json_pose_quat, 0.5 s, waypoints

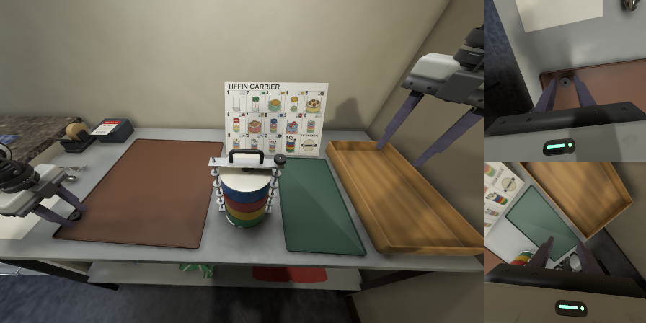R 411 -340 273, 0 0 -100, -80 -60 0, 60. L 390 526 25, 0 0 -100, 100 -6 0, 44. Base. Head 0 45. Camera 151 0 502, 71 0 -71, 0 -100 0
{"right": {"position": [0.411, -0.340, 0.273], "rotation": [0.000, -0.895, 0.447, 0.000], "gripper": 0.060}, "left": {"position": [0.390, 0.526, 0.025], "rotation": [0.001, 0.727, 0.687, 0.000], "gripper": 0.044}, "base": [0.000, 0.000, 0.000], "head": [-0.001, 0.786]}

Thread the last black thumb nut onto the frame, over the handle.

{"left": {"gripper": 0.020}}
